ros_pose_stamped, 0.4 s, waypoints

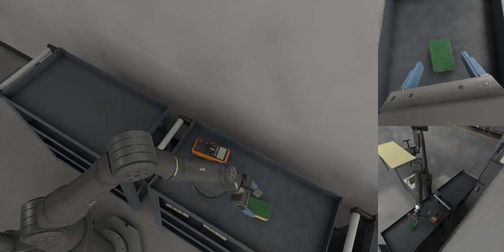R 726 -66 75, 56 -38 -73, -56 -83 0, 92. Camera 349 -269 1102, 18 49 -85, 97 -25 6
pose: {position: {x: 0.7261, y: -0.0660, z: 0.0755}, orientation: {x: 0.890, y: -0.273, z: 0.349, w: 0.106}}
gripper: {position: 0.0917}

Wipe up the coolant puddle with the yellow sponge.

pose: {position: {x: 0.7267, y: -0.0661, z: 0.0704}, orientation: {x: 0.890, y: -0.273, z: 0.350, w: 0.106}}
